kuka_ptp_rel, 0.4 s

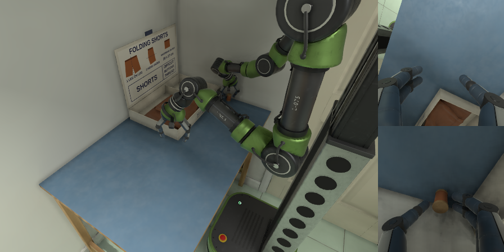R joints 20 18 55 -37 -101 -38, 457 -458 41, 0 -20 -98, 91 40 -8, 43, tips 0 -30 145, 12 29 146, -12 29 147. L joints -9 -13 123 -22 -76 -148, 428 209 216, 0 1 -100, 91 42 0, 70, tips 0 45 146, 12 -43 147, -12 -43 147. Torso joints 772. Base. Camera 46 737 822, 39 -66 -65, -85 -52 2

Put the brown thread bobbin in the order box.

R: GRIP(33.4)
R: SET_thumb({thumb_x 0.0, thumb_y 5.6, thumb_z -0.1})
R: SET_index({index_x 0.0, index_y -3.9, index_z 0.0})
R: SET_middle({middle_x 0.0, middle_y -4.5, middle_z -0.2})
